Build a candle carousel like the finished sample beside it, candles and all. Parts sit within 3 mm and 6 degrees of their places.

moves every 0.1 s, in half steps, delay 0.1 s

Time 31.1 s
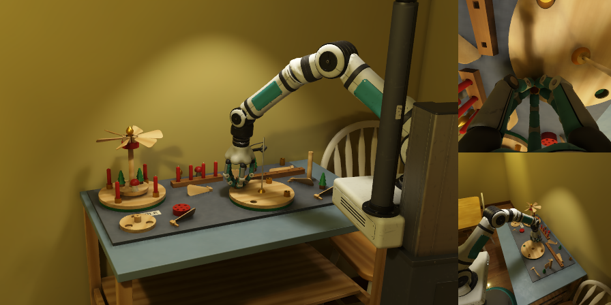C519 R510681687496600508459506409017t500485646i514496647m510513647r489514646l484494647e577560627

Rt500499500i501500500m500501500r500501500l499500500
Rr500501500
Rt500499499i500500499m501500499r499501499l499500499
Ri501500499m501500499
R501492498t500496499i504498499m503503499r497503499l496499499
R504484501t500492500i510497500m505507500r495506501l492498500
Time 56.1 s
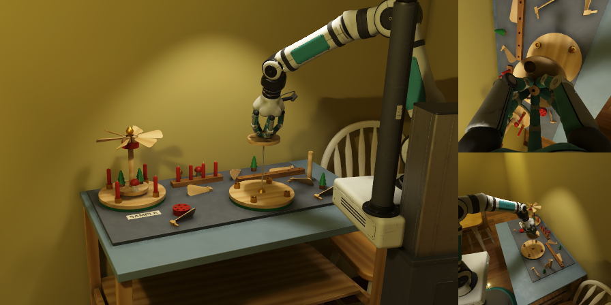C519 R531630678492594533459527413016t500483646i515496647m509513645r491513647l484496646e609528600

R501522498502500501500
R503542497507500504500
R503558497515500504500
R504570495517500504500
R503574497517500504500
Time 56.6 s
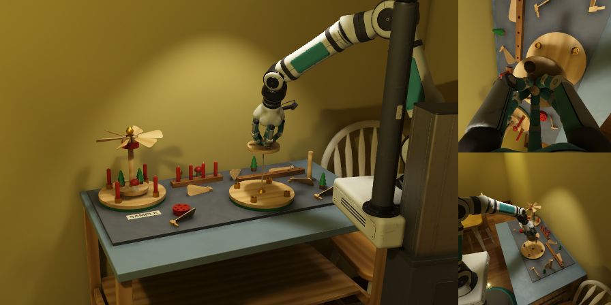C519 R531639678490592538459531414016t500483646i515496647m509513645r492513647l484496647e606529601

R501580496513500503500
R501586496t501511494i490507494m491487491r507486491l516504490
R504588498t501510494i491507494m492489492r505488493l515504491
R503584500502500501500t501512493i489508493m491488491r506487492l516505490
R503574500t501511494i490507494m492489492r505488493l515504491
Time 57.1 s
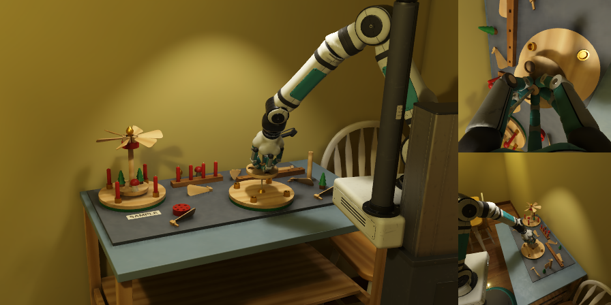C519 R531661678489588546458538417016t500482647i515495647m509513644r492513647l484495647e597534606

R503558497t501510495i491506495m493490493l514504492
R501534498t501510495
R503516500t501511494i490507494m493489492l515505491
Rt501510495i491507494m493490493r505489494l514504492
Rt501511494m492489492r505488493l515504491
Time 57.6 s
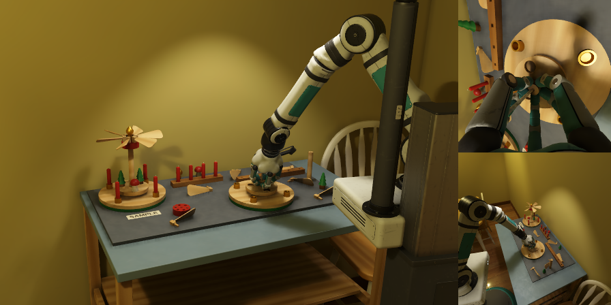C519 R531675678489588546458538418017t500482647i515495647m509513644r492513647l483495647e590540611

Rt501513494i489508493m491488492r506487492l517505490
Rt501514492i487508491m491486490r507485490l519506488
Rt501514492i486508491m490486490r508485490l520506488
Rt501514492
Rt501514492i487508492
Rt501514492
Rt501511494i490506494m493489493r506488493l515504491
Rt500504498i497502498m497496498r502496498l505502497
R501496498t500499500i501500500m500501500r500501500l499500500
hold
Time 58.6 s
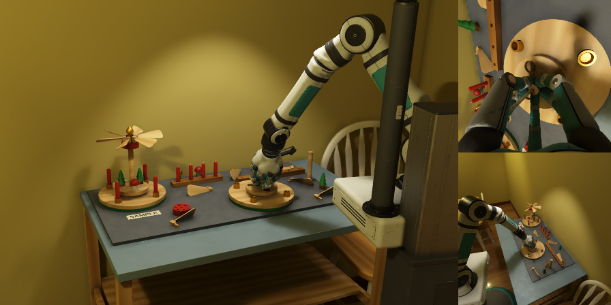C519 R531675678489588546458538417017t500481647i515494647m509513644r491513647l483495647e590540612

Rt500499500i501500500m501501500r499500500
Rm501501500r499500500l500500499
R503496500t500497500i503499500m502502500r498502500l498499500
R503494500t500493499i508498499m505507501r494507499l493497499
R503492500t500491500i511497500m508510502r492510499l490496500
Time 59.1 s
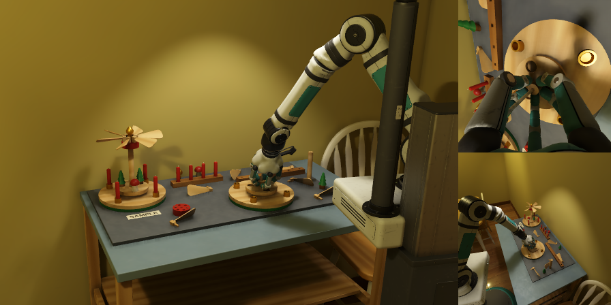C519 R531675678489588546458538418023t500478647i518494647m510515644r490515647l480494647e590540611

R503486497t500490500i512496500m509512502r492511500l489496500
R505478491t500492500i510497500m507510501r494508500l491497500
R508464475i506498500m504506501
R513454462m502502501r498502500
R524450455499500504500m500500501
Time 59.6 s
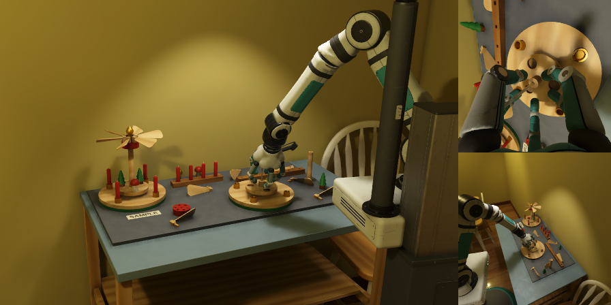C519 R532669674488588546458538418051t500466647i531490646m520528646r481527646l468490646e593537608

R537456458496502507500m500499500
R565474481490512515500
R589492509488522521500
R603506539486532520500
R605512558484542516500
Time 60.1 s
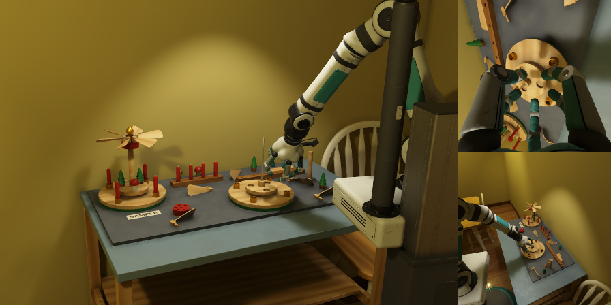C519 R548662670482589542444526421052t500466647i532489646m520527647r480527646l468489646e607528601

R603516570482550509500
R599516574479554503500
R594514578474554500500
R590514577468552497500
R581512575463548498500
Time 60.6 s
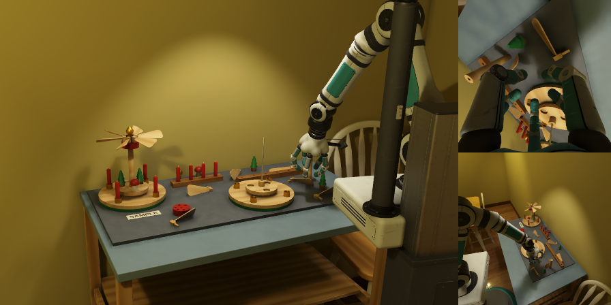C519 R575667689494595529413509452052t500466647i532489646m520527647r480527646l468489646e613530611

R569510567460542498500
R549504551467530499500
R531500531477518499500
R515498513489510501500
R506498502497504500500
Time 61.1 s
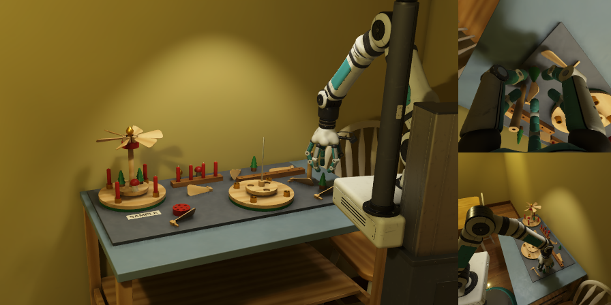C519 R589669702500600501402500478052t500466647i532489646m520527647r480527646l468489646e615538628

hold
hold
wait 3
R501500498
hold
hold
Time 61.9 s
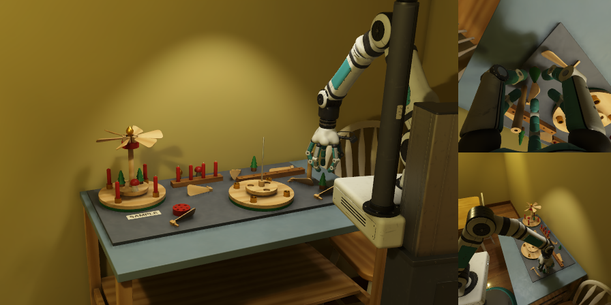C519 R589669702500600501402500479052t500466647i532489646m520527647r480527646l468489646e615539629

hold
R504514498t500503500i497501500m498498500r502498500l503501500
R504530498498500499500t500505500i496502500m497496500r503496500l504501500
R504550498t500505500i496502500
R503560500t500505500i495502500m497496500r503496500l504502500
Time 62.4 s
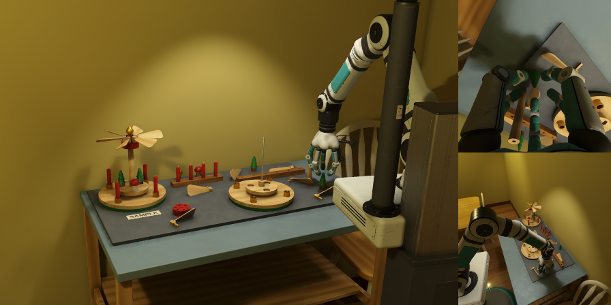C519 R589674702500600500402500479046t500469647i529491647m518525647r482525646l470490646e614541631

R503550497t500505500i495501500m497496500r503496500l504502500
R503530497t500505500i495501500m497496500r503496500l504502500
R503512497t500505500i495501500m497496500r503496500l505501500
Rt500505500i495502500m497496500r503496500l505501500
Rt500505500i495502500m497496500r503496500l505501500
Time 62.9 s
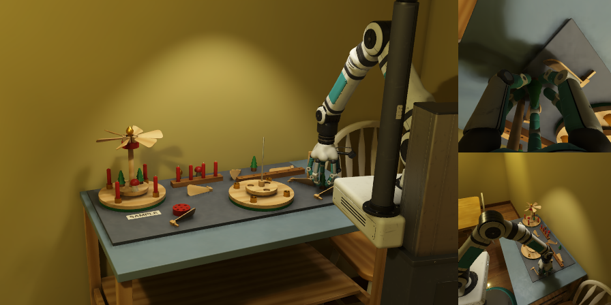C519 R589684702500600500402500479032t500477647i523492647m515520647r486519647l476492647e612546637

Rt500505500i495502500m497496500r503496500l505502500
Rt500505500i495502500m497496500r503496500l505502500
Rt500505500i495502500m497496500r503496500l505502500
Rt500503500i495502500m497495500r502498500l505502500
Rt500500499i499500500m499499500r500500499l505502500
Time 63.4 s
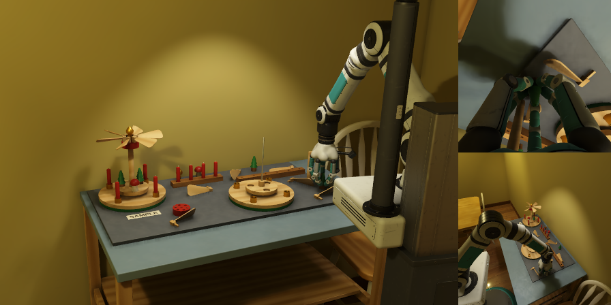C519 R589683702500600500402500479020t500483647i517495647m511515647r489515647l482494647e612546637

R501488498t500504498i495501497m497496497r503495497l504501498
R503476500t500508496i491503494m494492494r506491495l508502495
R503468500i490503494r506491495l509503494
R503470497i490503495m494491495r507491495l510503494
R501480498t500508496i489503494m493490494r507490494l511504494
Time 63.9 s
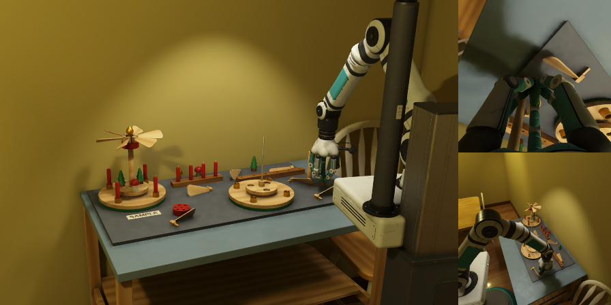C519 R589679702500600500402500479017t500484647i515495646m510514647r490514647l484495647e613544635

Rt500509495i488504493m493489493r508489493l511504493
Rt500510495i487504493m492489493r509488493l512504493
Ri486505492m491488492r509488492l514505492
Rt500511494i485505491m491487491r510487491
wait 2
R495488488499494502500
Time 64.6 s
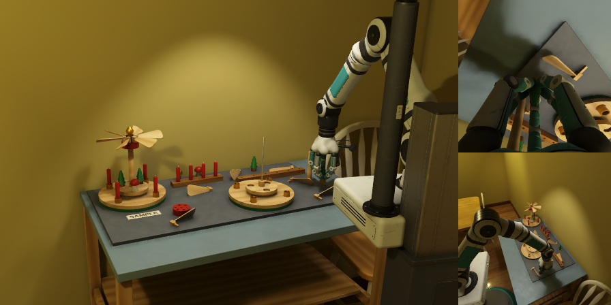C519 R589677702500600500402500479017t500485646i515495646m510513646r490514647l484495646e614543634

R481476476499488504500
R456464466496478507500
R431462458495466509500
R409468459494458511500
R396478466494454511500
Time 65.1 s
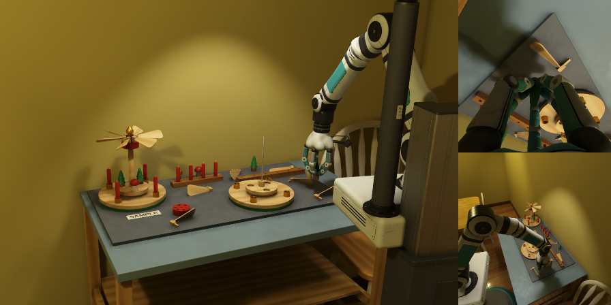C519 R580671696496600497407495463017t500485646i515495646m510513646r490514647l484495646e612539628

R389484471495452509500
R388488475495450509500
R392496480496454507500
R401506485498460506500
R424510492499470504500
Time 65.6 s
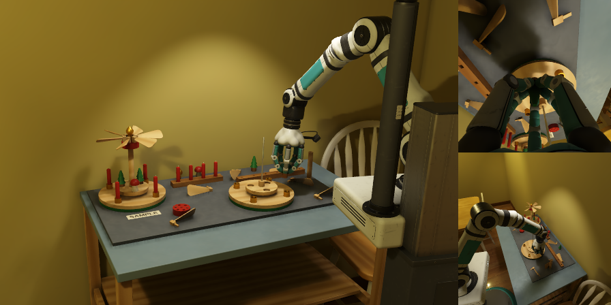C519 R550667688492599490433487427017t500485646i515495646m510513646r490514647l484495646e601543627

R453510495497482503500
R478504498499492502500
hold
hold
hold
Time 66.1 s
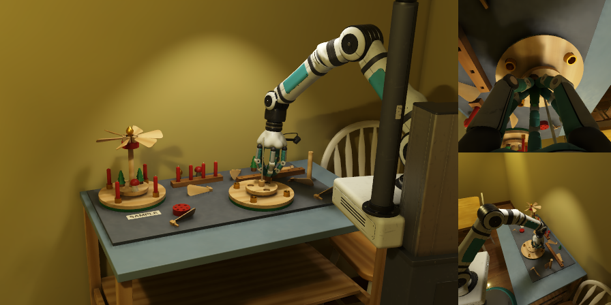C519 R537670687492599487445485418017t500485646i515495646m510513646r490514647l484495646e594548630

hold
R503500500
R502504501
R502508501
R503510500
R503508500
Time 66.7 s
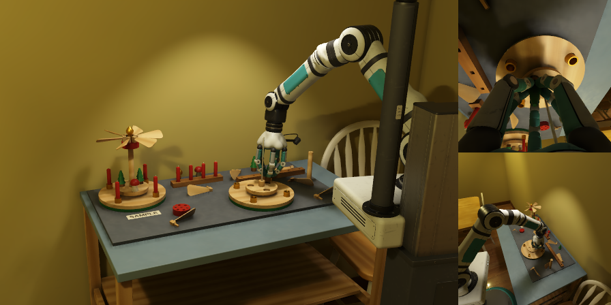C519 R537671687492599487445485418017t500485646i515495646m510513646r490514647l484495646e594549630

R503508500
R503506500
R503504500t500510495i486504492l514506491
R503502500
hold
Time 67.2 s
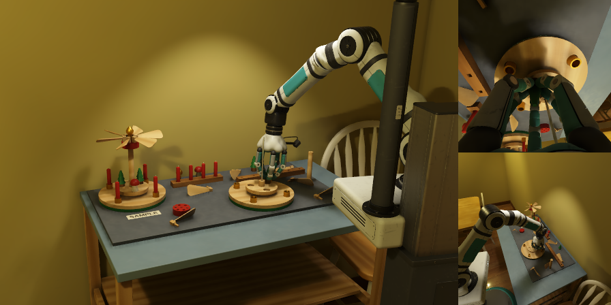C519 R537673687492599487445485418017t500485646i515496646m510513646r490514647l484495646e593550631

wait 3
R503498500t500506498i492502496m495492496r506493496l508503496
R503496500t500501500i499500500m499499500r501499500l501500500
Rt500499500i501500500m500501500r500501500l499500500
Rm500501499r499500499
Rt500499499i501500499m500500499r499500499l499500499
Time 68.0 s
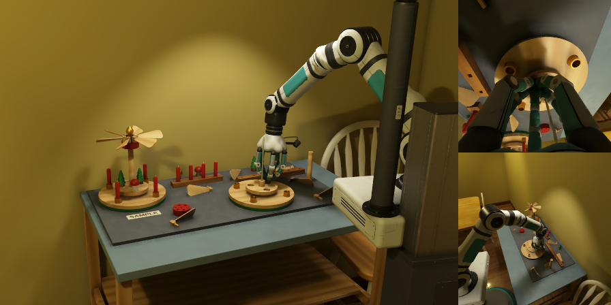C519 R537673688492599487445485418019t500484647i516495647m511515647r490515647l483495647e593550631

Rt500499499m501501499r499501499
Rt500495500i504498500m503503500r497504500l496498500
Rt500491500i508497500m506507500r495507500l492497500
R503488500t500489500i510496500m506509500r494509500l489496500
R504476501t500489500i512496500m507509500r493509500l488496500
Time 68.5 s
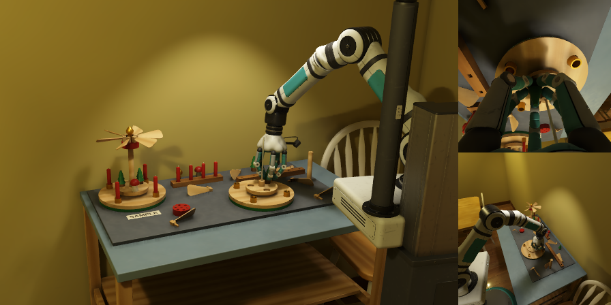C519 R537673688492599487445485418028t500479647i520494646m513518646r487518646l480494646e593550631

R508458506t500491500i510497500m505507500
R510448516500498500500
R515454541
R520468566501496498500
R527486590504494498500
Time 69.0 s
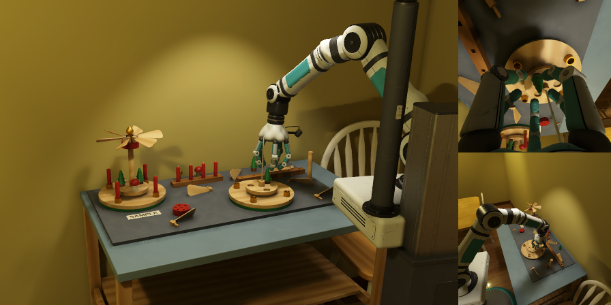C519 R539663692492599488446485417051t500466646i532490646m520527646r480527646l468490646e596547630

R529500600506494499500
R526504581504496501500
R518504554504498501500
R508500525504498501500
hold
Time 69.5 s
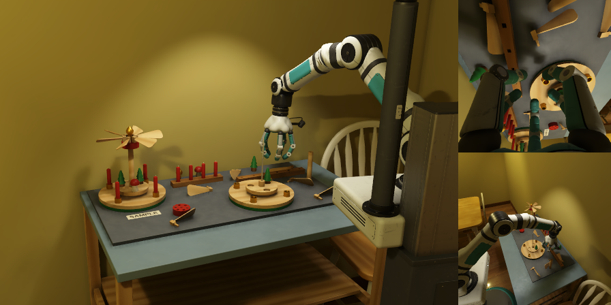C519 R545663714493599490449488415052t500466646i533490646m520527646r480527646l468490646e597556641

hold
hold
hold
B500503500
B499511500
B499522500
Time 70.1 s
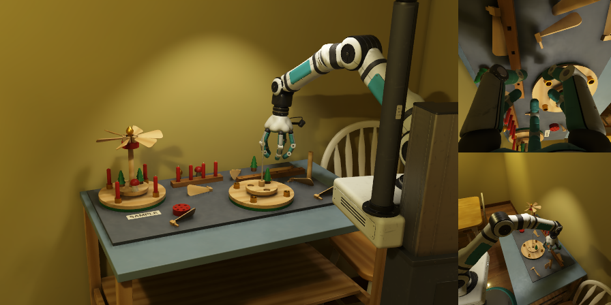C519 R545663715493599491450489414052t500466646i533490646m520527646r480527646l468490646e597557641

B498534499
B498544499
B498552499
B497557499
B497559499
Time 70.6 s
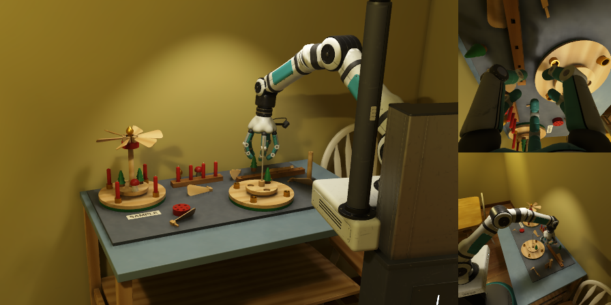C519 R527663710493599491449489414052t500466646i533490646m520527646r480527646l468490646e578557636

B497558499
B497555499
B497550499
B498542500
B499532500
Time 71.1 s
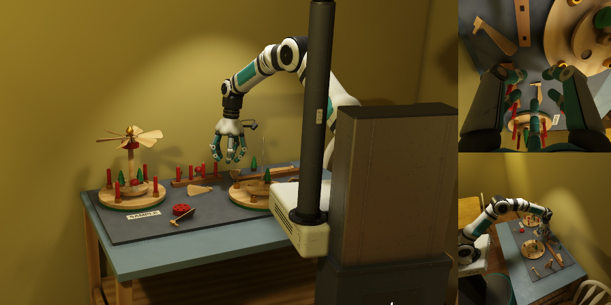C519 R498663703493599491449489415052t500466646i533490646m520527646r480527646l468490646e549557628

B499521500
B499510500
hold
hold
hold
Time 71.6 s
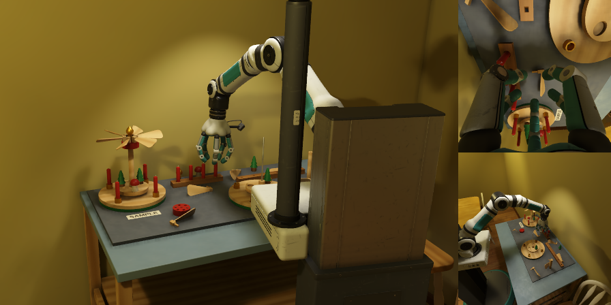C519 R488663700493599491449489415052t500466646i533490646m520527646r480527646l468490646e539556626

hold
hold
hold
hold
R515498513
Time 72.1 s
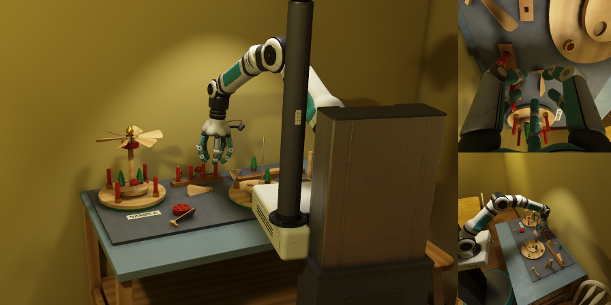C519 R488663700493599491449489415052t500466646i533490646m520527646r480527646l468490646e539557626

R530500530503498500500
R551506555504496498500
R567510576505496497500
R578512588505494497500
R582512589507494495500
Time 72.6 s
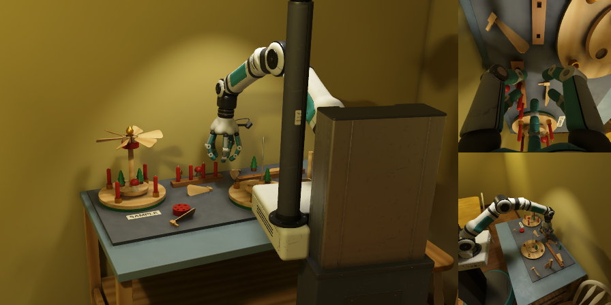C519 R498664712494600494451492413052t500466646i533490646m520527646r480527646l468490646e542561631

R586512587508494496500
R583510585510496498500
R576508584508496496500
R563506578507496495500
R544506557503496497500
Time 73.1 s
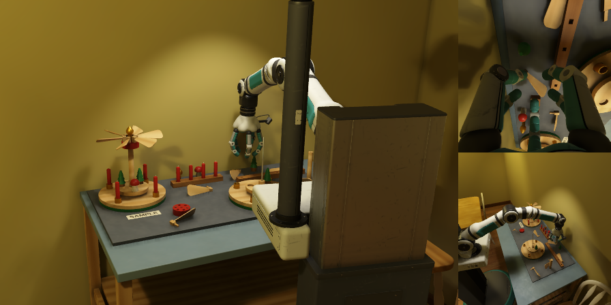C519 R520668736498600499455498411052t500466646i533490646m520527646r480527646l468490646e550575643

R527502533500498497500
R513500513
R504498501
hold
hold
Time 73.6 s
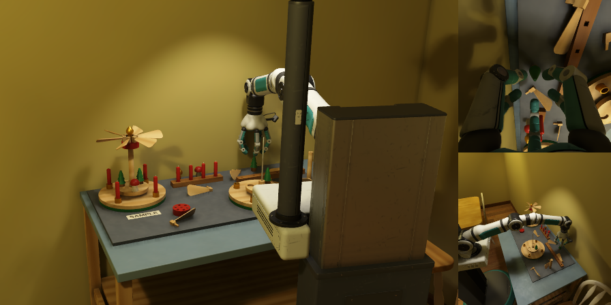C519 R526669745500600500457500410052t500466646i533490646m520527646r480527646l468490646e552587648

hold
R503512500t500501500i499500500m499499500r501499500l501500500
R506528499t500505500i496501500m497496500r503496500l504501500
R508550499
R510560500t500505500i496501500m497496500r503496500l504501500
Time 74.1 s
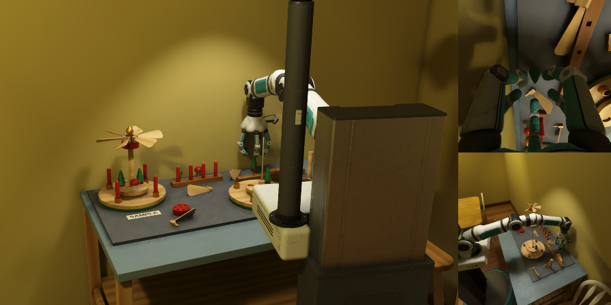C519 R527672745500600500457500410049t500467646i532490646m519526646r481527646l468490646e552589648

R507552501t500505500i496501500m497496500r503496500l504501500
R503530500t500505500i496501500m497496500r503496500l504501500
R501510498t500505500i496501500m497496500r503496500l504501500
Rt500505500i496501500m497496500r503496500l504501500
R503498497t500505500i496501500m497496500r503496500l504501500
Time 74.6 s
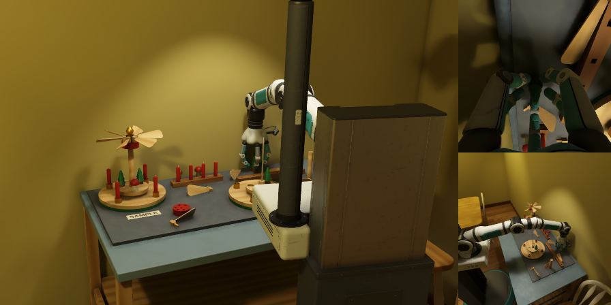C519 R527683745500600500457500410034t500475646i526492646m515521647r485521647l474491646e552595649

Rt500505500i496501500m497496500r503496500l504502500
Rt500505500i496501500m497496500r503496500l504502500
Rt500505500i496502500m497496500r503496500l504502500
Rt500505500i496502500m497496500r503496500l504501500
Rt500499500i496502500m499499500r503496500l505501500
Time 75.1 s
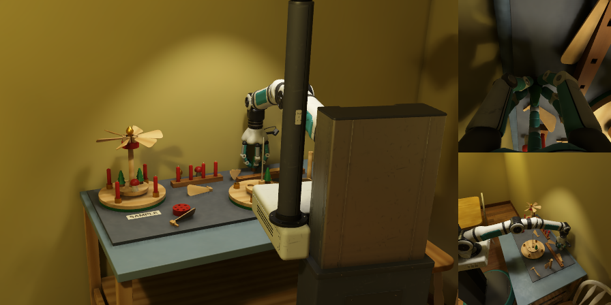C519 R527683745500600500457500410021t500483647i521493646m511515647r489515647l480494646e552595649

Rt500499499i495501500r501500499l505501500
R503496497i495501500l505502500
R503486497i499500500l503501500
R501474498t500505498i494502496m495494496r505493496l505502496
R501468498t500509496i489504493m492489493r509488494l511503493
